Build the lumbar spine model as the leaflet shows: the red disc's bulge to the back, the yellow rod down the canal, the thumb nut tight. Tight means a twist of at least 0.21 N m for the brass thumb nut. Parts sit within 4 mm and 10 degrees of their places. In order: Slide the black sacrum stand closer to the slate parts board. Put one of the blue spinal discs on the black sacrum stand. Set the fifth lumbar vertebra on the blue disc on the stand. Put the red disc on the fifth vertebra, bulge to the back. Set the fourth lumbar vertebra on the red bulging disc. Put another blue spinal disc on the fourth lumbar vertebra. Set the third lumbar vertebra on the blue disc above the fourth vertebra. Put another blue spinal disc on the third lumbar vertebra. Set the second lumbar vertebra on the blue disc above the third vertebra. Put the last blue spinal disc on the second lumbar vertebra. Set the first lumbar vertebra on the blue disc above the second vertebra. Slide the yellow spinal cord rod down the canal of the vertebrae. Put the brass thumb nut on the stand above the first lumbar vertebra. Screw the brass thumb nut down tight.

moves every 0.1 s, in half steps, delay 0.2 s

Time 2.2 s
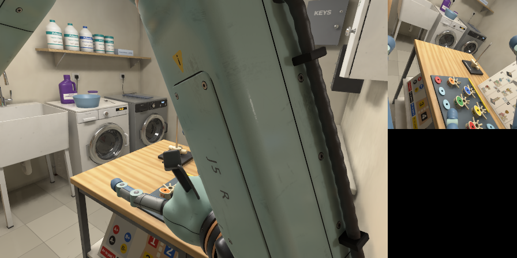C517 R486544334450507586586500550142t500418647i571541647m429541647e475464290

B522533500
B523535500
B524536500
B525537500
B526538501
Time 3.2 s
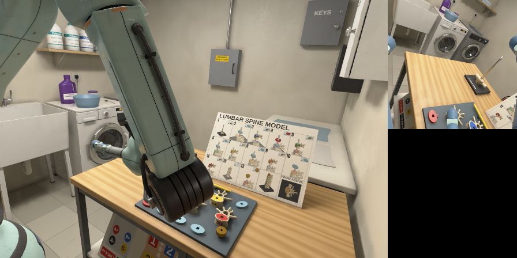C517 R460544373450507586586500550142t500418647i571541647m429541647e450464328

B524536500
B523534500
B521532500
B520529500
B519527500
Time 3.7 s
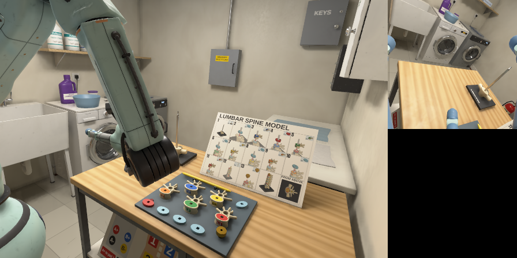C517 R447544393450507586586500550142t500418647i571541647m429541647e437464348

B516524500
B514522500
B512518500
B510514500
B507511500
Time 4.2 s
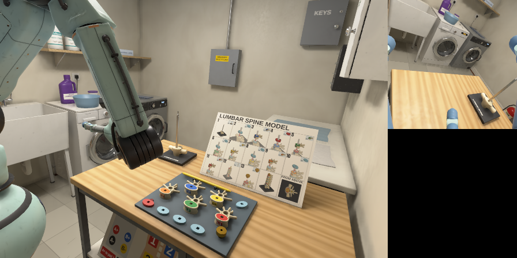C517 R438544407450507586586500550142t500418647i571541647m429541647e426464364

B504507500
B502503500
hold
hold
hold
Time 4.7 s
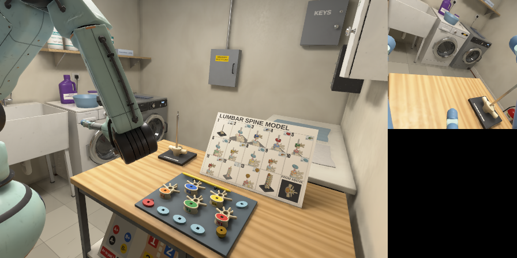C517 R435544410450507586586500550142t500418647i571541647m429541647e424464367

hold
R504508509501500494500t500502500i498499500m502499500
R510516522502502489500t500512500i490494500m510494500
R519526538504504481500i490494500m510494500
R524534549503506473500t500510499i491495499m509495499
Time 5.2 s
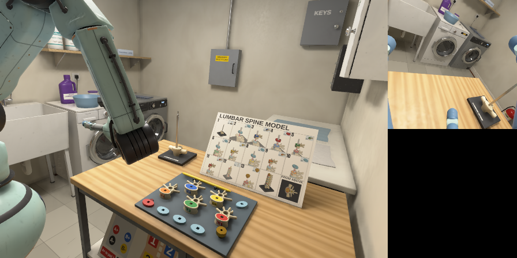C517 R436545411450508586586498550142t500420647i569540647m431540647e424464368

R528540554504506468500t500507499i491495499m509495499
R530542557505506465500t500505500i490495500m510495500
R531542559504506463500t500505500i489494500m511494500
R529542560504506463500t500506500i489494500m511494500
R529540560505508465500t500508500i490494500m510494500
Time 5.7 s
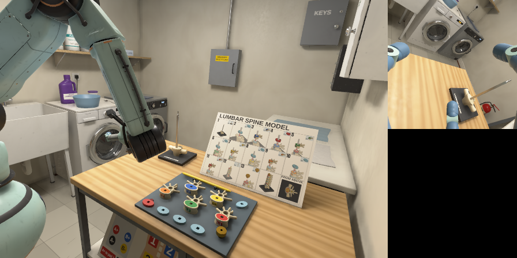C517 R444555425457517589584472546108t500435646i552530647m448530647e428467374

R531540559505508465500t500509500i490494500m510494500
R531540559502506464500t500509500i490494500m510494500
R533540558502506464500t500509500i490494500m510494500
R534542559504506463500t500508500i490494500m510494500
R534540559504508463500t500512500i491495500m509495500
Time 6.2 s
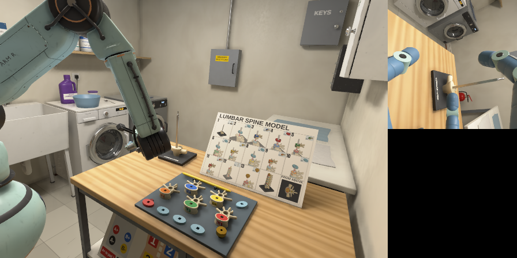C517 R452566442468525591572444541075t500448646i537521647m463521647e431472383

R534540559504508463500t500512500i496497500m504497500
R534538559503506466500t500512500i497498500m503498500
R534538559503506466500t500502500i496498499m504498499
R534538559504506463500t500509498i485491495m515491495
R535538561504508463500t500503499i497498499m503498499
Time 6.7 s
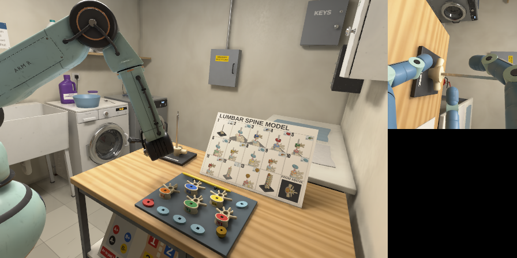C517 R462577458481530594552422535049t500465647i527516647m473516647e434479393

R533538562502508464500t500513496i488493495m512493495
R533538562502506464500t500501501i507504502m493504502
R536538563504506463500
R537538560505508465500m491505503
R535536558503508466500i504503502
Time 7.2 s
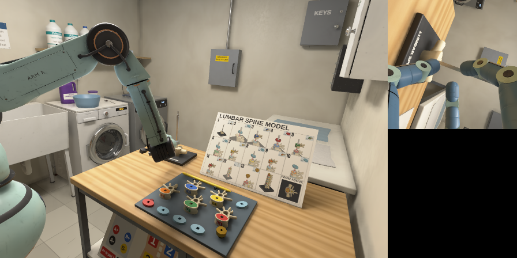C517 R471588475496530595524408531032t500473645i520511644m480511644e437488404

R529530548501506473500
R521520534502506482500
R511510516500504490500
R503504505
hold
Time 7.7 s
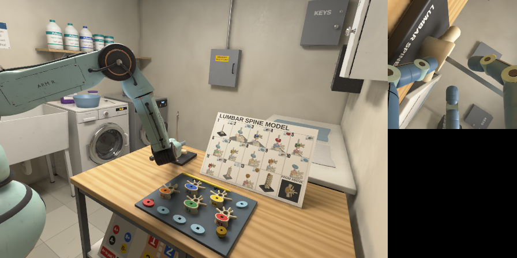C517 R479595488507528596503404528044t500470646i526515647m474515646e438499413

hold
Rt500508503i502501500m498501501
Rt500518497
Rt500526487
Rt500527484m499501500
Rt500523482
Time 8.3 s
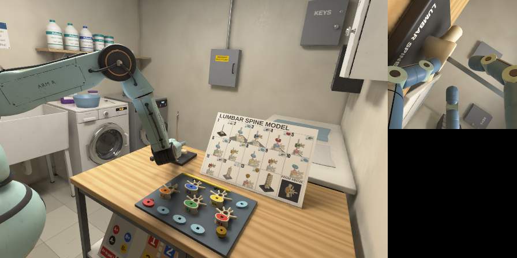C517 R479595488508528596502404528040t500479648i527516647m473515647e438499413

Rt500518485
Rt500516486
Rt500513488
Rt500512482
Rt500508489
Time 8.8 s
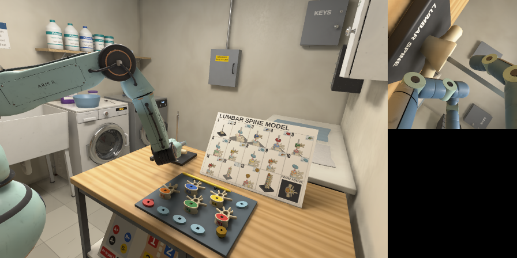C517 R479595488508528596502404528038t500516622i528516647m472516647e438499413

Rt500504493
Rt500500496
R499500503
R501504512t500500496
R502510520t500500496
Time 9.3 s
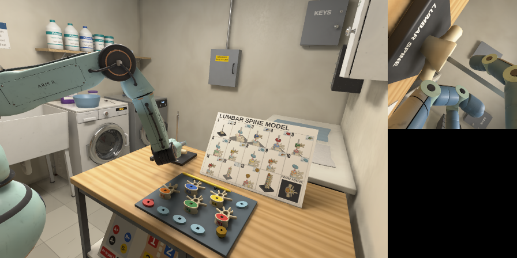C517 R479595488508528596502404528045t500527605i528516647m472516647e438499413

R504510527t500500496
R505510528
R503508525
R502504520
R502500520t500501501
